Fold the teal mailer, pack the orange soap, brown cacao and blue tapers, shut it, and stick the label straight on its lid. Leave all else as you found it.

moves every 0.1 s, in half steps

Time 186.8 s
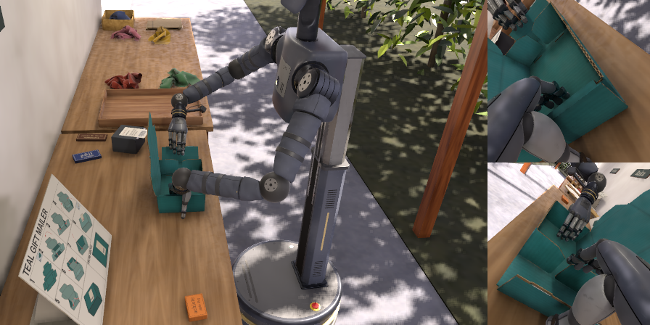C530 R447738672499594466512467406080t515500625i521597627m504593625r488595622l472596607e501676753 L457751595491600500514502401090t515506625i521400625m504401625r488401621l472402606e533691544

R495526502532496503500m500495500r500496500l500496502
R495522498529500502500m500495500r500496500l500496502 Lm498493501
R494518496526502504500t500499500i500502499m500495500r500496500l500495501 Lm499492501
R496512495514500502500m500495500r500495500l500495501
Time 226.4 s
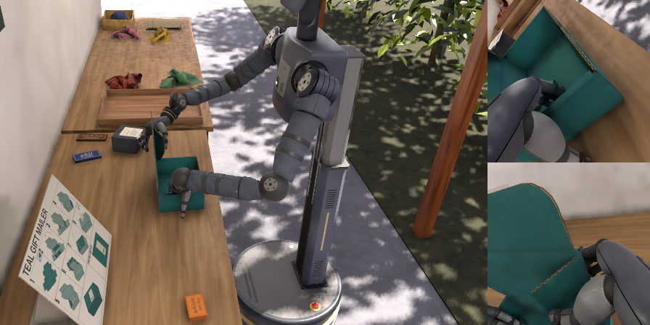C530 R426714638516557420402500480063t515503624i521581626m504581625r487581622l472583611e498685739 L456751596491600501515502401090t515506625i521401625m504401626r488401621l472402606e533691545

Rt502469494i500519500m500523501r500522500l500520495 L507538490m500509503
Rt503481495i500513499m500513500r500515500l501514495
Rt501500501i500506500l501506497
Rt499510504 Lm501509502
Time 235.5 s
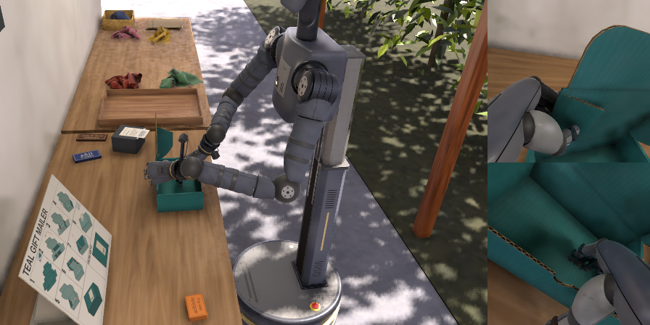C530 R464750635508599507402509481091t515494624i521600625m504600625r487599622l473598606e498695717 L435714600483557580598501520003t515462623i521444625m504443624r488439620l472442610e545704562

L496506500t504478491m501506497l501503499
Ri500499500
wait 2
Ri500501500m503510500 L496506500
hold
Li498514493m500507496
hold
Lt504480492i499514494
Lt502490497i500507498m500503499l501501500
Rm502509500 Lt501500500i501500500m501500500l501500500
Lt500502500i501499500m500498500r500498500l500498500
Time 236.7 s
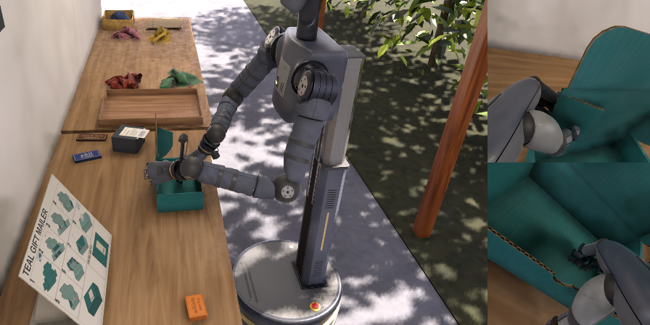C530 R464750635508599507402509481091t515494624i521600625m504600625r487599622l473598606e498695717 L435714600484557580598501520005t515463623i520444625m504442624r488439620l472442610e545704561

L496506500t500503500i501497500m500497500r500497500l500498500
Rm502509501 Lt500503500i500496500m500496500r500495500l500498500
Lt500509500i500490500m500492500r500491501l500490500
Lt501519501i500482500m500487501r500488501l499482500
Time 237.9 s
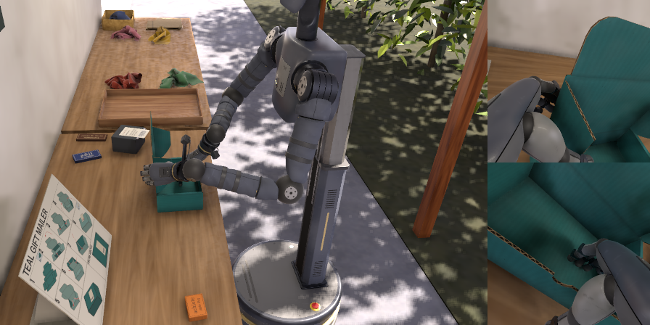C530 R463750635508599506402509481090t515494624i521600625m504600625r487599622l473598606e498695716 L438714596483558580598500520077t517501624i521410625m504410626r488409622l472407608e548704559

L551506403492500497500
L564504403475500494500t498498500
L586500424451500489500t499501500
L583500425447500489500
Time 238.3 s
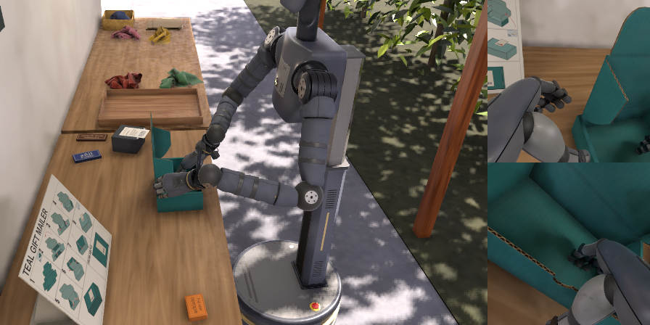C530 R463750635508599507402509481090t515494624i521600625m503599625r487599622l473598606e498695717 L454715577486573567598500521072t515497624i521410625m504410626r488409622l472407608e562698545

L558506406458500490500
L537512387470498492500e536458449
L526514378476498491500e529460456
L522514378477498493500
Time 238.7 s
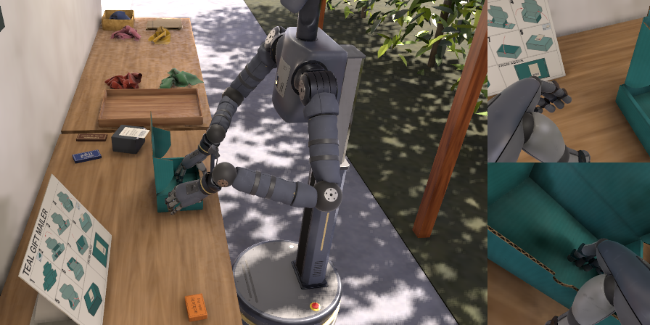C530 R463750635508599507402509481090t515494624i521600625m504600625r487599622l473598606e498695717 L464716556489588547598500522072t515497624i521410625m504410626r488409622l472407608e572689534

Rm502507500 L522512378478498495500
L522514378480498494500
L521514376477496493500
Rm502507501 L521514376477496493500
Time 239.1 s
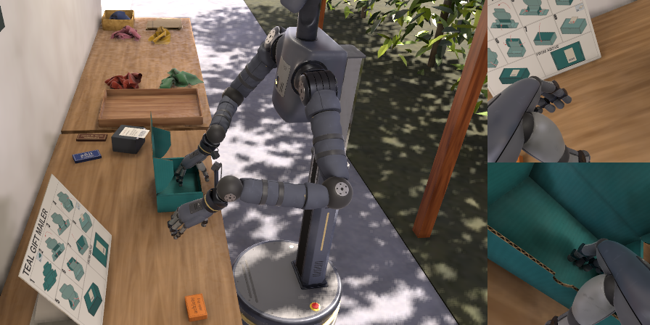C530 R463750635508599507402509481090t515494624i521600625m504600625r487599622l473598606e498695717 L471718526493595530597499524072t515497624i521410625m504410626r488409622l472407608e576680526

L522512378478496495500
L522512378478496495500
L523514380477498493500
Ri499499500 L522516378477498493500
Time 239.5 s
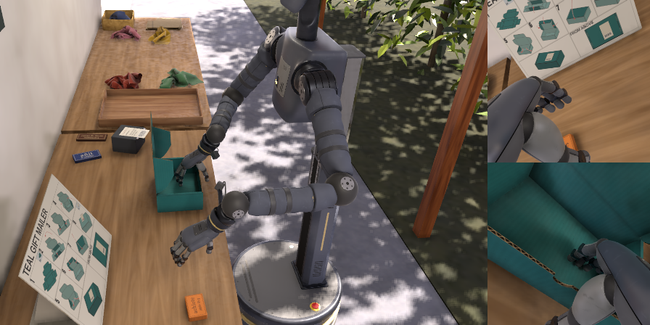C530 R463750635508599507402509481090t515494624i521600625m504600625r487599622l473598606e498695717 L477720498497599514596500526072t515497624i521410625m504410626r488409622l472407608e577674521

L522520378478496495500
Rm502506501 L518538404482496495500
L509560441488498497500
L501556473
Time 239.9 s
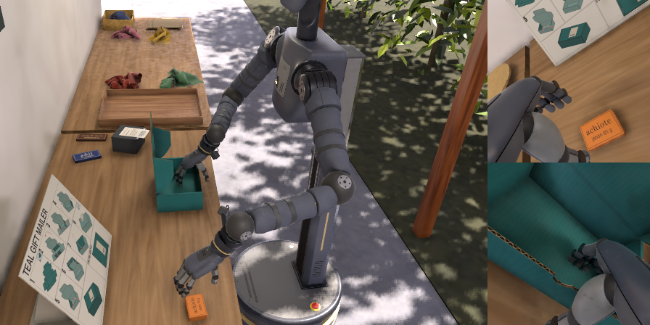C530 R463750635508599507402509481090t515494624i521599625m504600625r487599622l473598606e498695717 L481726478500600502596500528072t515497624i521410625m504410626r488409622l472407608e574673520

Rm502506502 L499530492497500499500
hold
hold
Ri501500500
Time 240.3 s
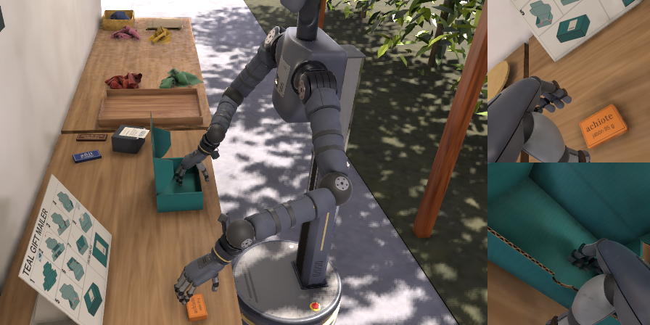C530 R463750635508599507402509481090t515494624i520599625m504599625r487599622l473598606e498695717 L482731476500600500596500528072t515497624i521410625m504410626r488409622l472407608e573674520

hold
hold
Rm502507501 L490506498
hold
hold
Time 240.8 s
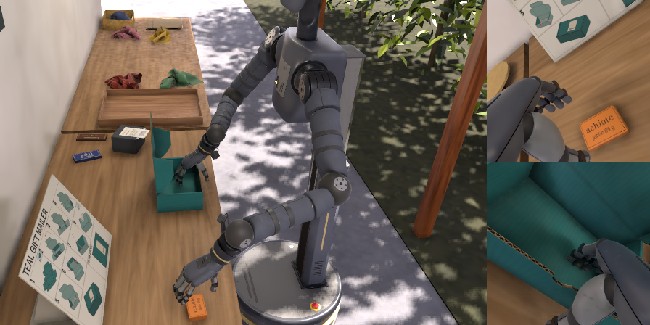C530 R463750635508599507402509481090t515494624i521599625m504599625r487599622l473598606e498695717 L481731476500600500596500528072t515497624i521410625m504410626r488409622l472407608e572674520

hold
L491530515
L487558530499502498500
L489580525
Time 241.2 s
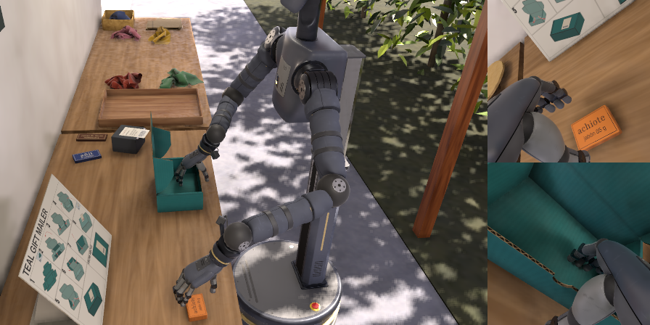C530 R463750635508599507402509481090t515494624i521599625m504600625r487599622l473598606e498695717 L480737479500600500596500528072t515497624i521410625m504410626r488409622l472407608e571677522

L492584510
L495572502
L496548500
L497526499500500500500
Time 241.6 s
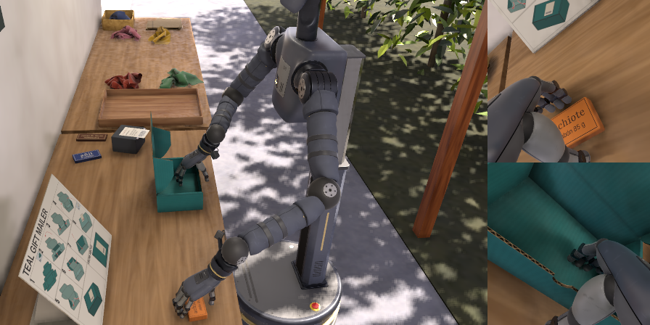C530 R463750635508599507402509481090t515494624i521599625m504599625r487599622l473598606e498695717 L479751481500600500596500527072t515497624i521410625m504410626r488409622l472407608e567682526

hold
Rm501507500 L497506499
Lm499499500
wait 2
Ri500501500 Lt500495500i500506500m500505500r500505500l500505501
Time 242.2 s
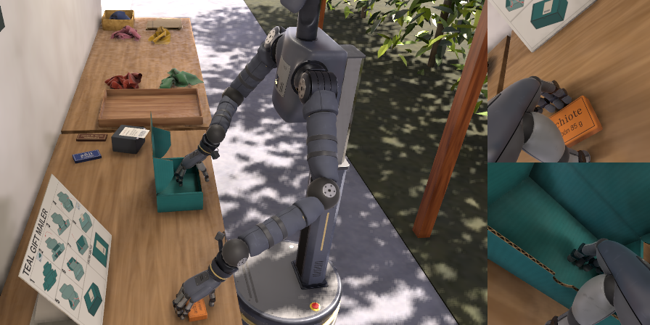C530 R463750635508599507402509481090t515494624i521599625m504600625r487599622l473598606e498695717 L480751481500600500596500527073t515497624i521410625m504409625r488409622l472407608e567683527

hold
Lt500495500i500506500m500505500r500505500l500506501
Rm502506501 Lt500496500i500506500m500505500r499505500l500506500
Lt500496500i500505500m500505500r499505500
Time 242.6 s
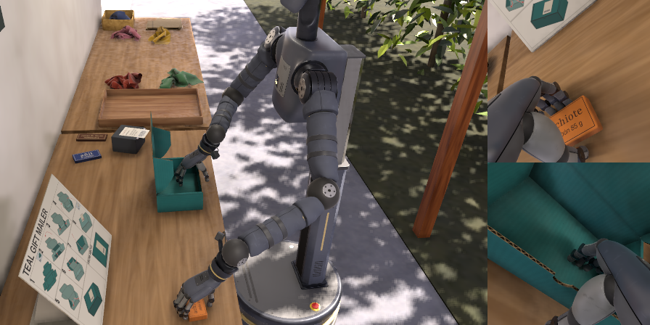C530 R463750635508599507402509481090t515494624i521599625m504600625r487599622l473598606e498695717 L480751481500600500596500527060t515491624i521417625m504414625r488415622l472416609e567683527

Ri500501500m502505502 Lt500496500i500505500m500505500r500505500l500504500
Lt500496500i500505500m500505500r500505500l500505500
Lt500496500i500505500m500505500r500505500l500505500
Lt500496500i500505500m500505500r500505500l500505500
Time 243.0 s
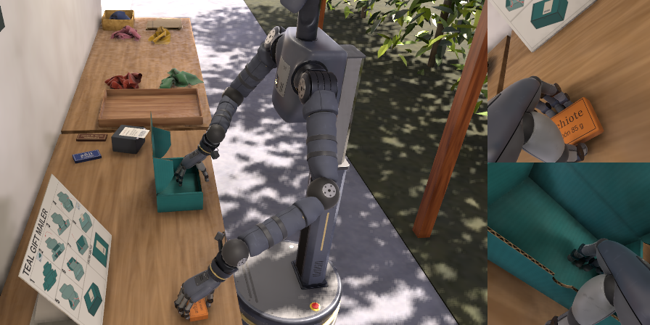C530 R463750635508599507402509481090t515494624i521600625m504599625r487599622l473598606e498695717 L479751481500600500596500527051t515487624i521422625m504420625r487422622l472422609e567683527

Ri500499500 Lt500501500i500499500m500505500r500505500l500505500
Lm500505500r500499500l500505500
Lt500496500i500502500m500501500r500501500l500501500
Lt500485498i500507499m500501499r500502500
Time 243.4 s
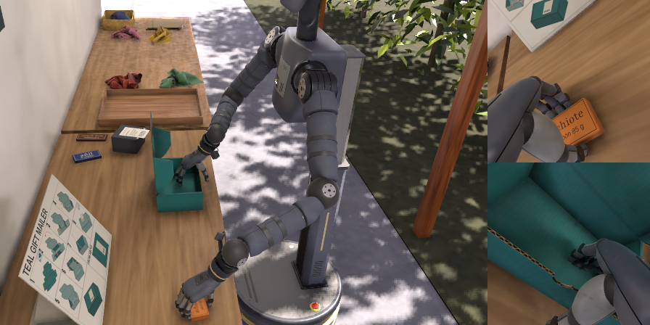C530 R463750635508599507402509481090t515494624i521599625m504599625r487599622l473598606e498695717 L479751481500600500596500527051t515489625i521423625m504424625r487423622l472427609e567683527

Lt501476497i500511499m500503499
Lt501475496i500512498m500505499r500504499l500501500
Li499514498m500507499l500502500
Lt500476495m500508498
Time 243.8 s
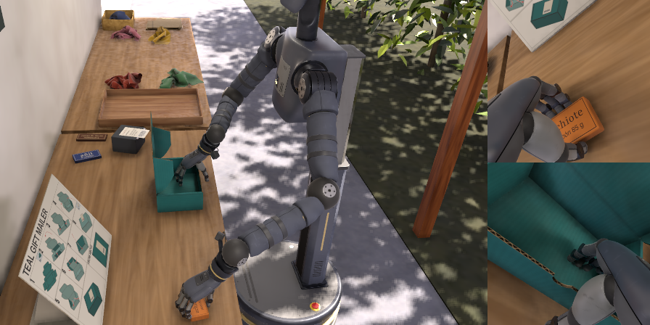C530 R463750635508599507402509481090t515494624i521599625m504599625r487599622l473598606e498695717 L480751481500600500596500527047t516485625i521424625m504424625r487424622l472427609e567683527

hold
Ll501502500
R502506504t500493499i500505499m502514500r500507500l499506497 L497488497
R502472504m502516500 L497456497
R498428501i500505499m501515498r500506499 L496418500
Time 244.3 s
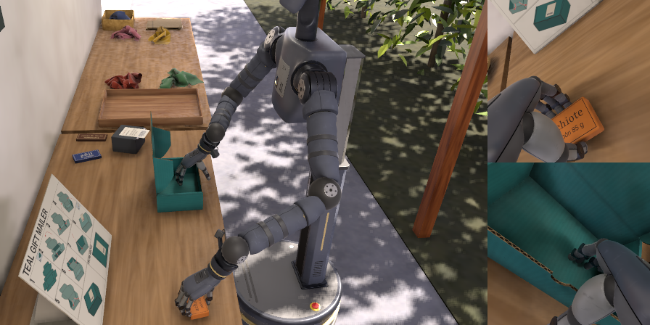C530 R464747635510599507403512481096t515489623i521603625m506611626r487605622l472603603e497695717 L479747481500600500596500527047t516486625i520424625m503424625r487424621l473427609e569681525

R500392500m499499499l500502499e466476498 L501388506
R521388508m498493500e470476501 L502394534
R551402521m499493501e485486507 L500432583500502500500
R543412538500498500500m499496500e491484524 L501470618502504499500
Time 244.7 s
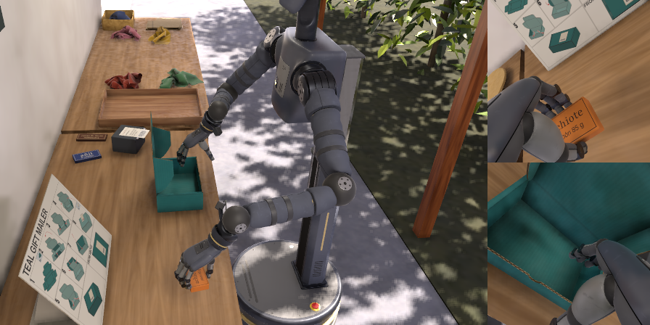C530 R468724637512599507403513480096t515487623i521605624m504608625r487607621l472604602e492691718 L479726489500600499596500527047t516486625i520424626m503424625r487424621l473427609e577674521

R504410557499492503500e485470549 L501490633502504499500
R472406570497488503500m500499500e477452565 L498498637e520532530
R461406575495488504500 L498500637500504500500t498476495i500514497r501503500l500501500e511540534
R460404573495488504500 L500500636
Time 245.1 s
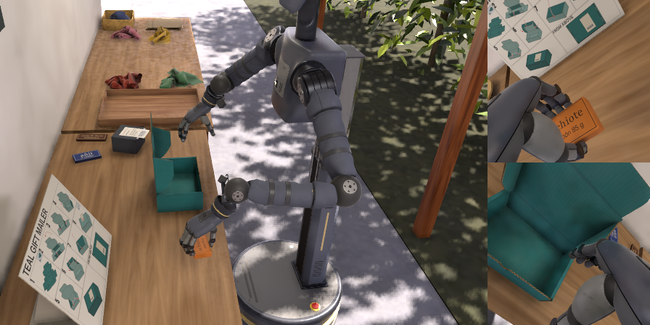C530 R465704650508600505404509473096t515487623i521605624m504606625r487607621l472604602e489682731 L479725519500600499597500525047t516486624i520424625m503424625r487424622l473427609e583680527

R462404572495488504500 L501498633502504499500
R461406570496488506500 L499498634502504499500
R461406570496488506500 L499500634502504499500
R461408570495488504500 L500500636500504500500
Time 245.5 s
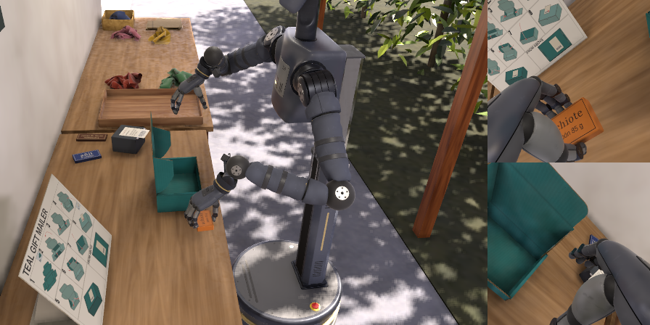C530 R458685664504600503406505465096t515487623i521605624m504606625r487607621l472604602e488668746 L479724544500600500597500523047t515486624i521425625m503424625r487424622l472427609e580689536

R461412568495488504500 L500498636500504500500
R467426559498490505500 L500498636502504499500
R479448540497494503500 L501500633502504499500
R488472521498496501500 L494502632
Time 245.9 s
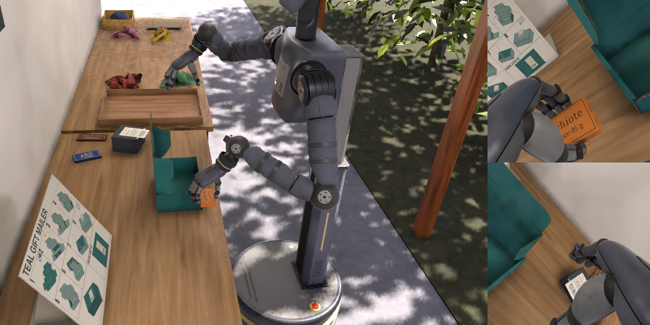C530 R450666678500600500410500457096t515487623i521605624m504606625r487607621l472604602e491658756 L479723578501600500598500520047t514486624i521425625m503424625r487424622l472427609e573701550

R494490507 L478504631500504500500
L463508628
L454510626
L439510617e402506560
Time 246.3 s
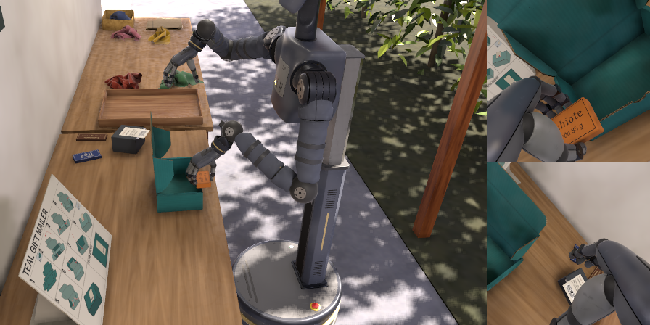C530 R449664679500600500410500456096t515487623i521605624m504606625r487607621l472604602e491657757 L472724606501600500598500518047t514486624i521425625m503424625r487424622l472427609e559708571

L421512601e372484518
L408514572e376472507
L405514543e404474521
R500502500 L428510521e443482524
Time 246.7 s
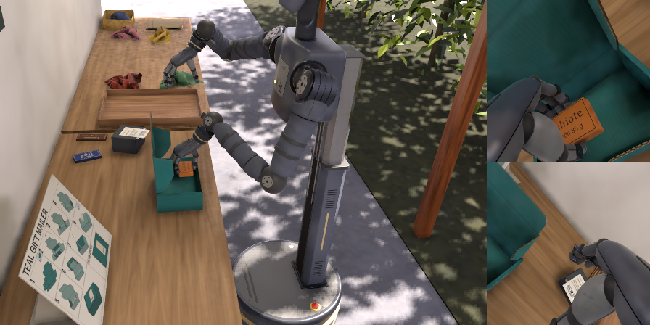C530 R449664679500600500410500456096t515487623i521605624m504606625r487607621l472604602e491657757 L456726622501600499598500518047t514486624i521425625m503424625r487424622l472427609e534704576

L468506508e476492511
Lt501475495i500513498m501507499r500504499l499501500
L503502497
hold
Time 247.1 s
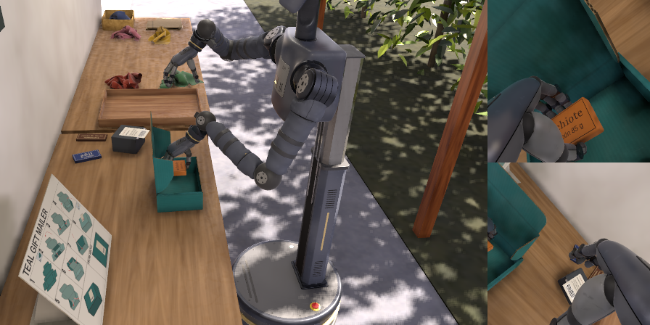C530 R449664679500600500410500456096t515487623i521605624m504606625r487607621l472604602e491657757 L450727624501600500598500518047t515486624i521424625m504424626r487424622l472428609e531703577

hold
hold
R500502500 L504502498
R500502500 L504500498
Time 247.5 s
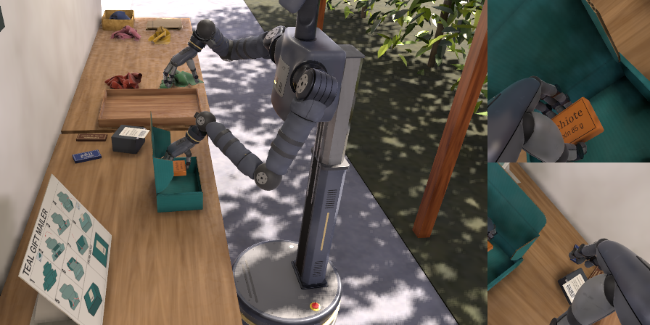C530 R449664679500600500410500456096t515487623i521605624m504606625r487607621l472604602e491657757 L450727624501600500598499518047t515486624i521424625m504424626r487424622l472428609e532703577

hold
hold
hold
hold
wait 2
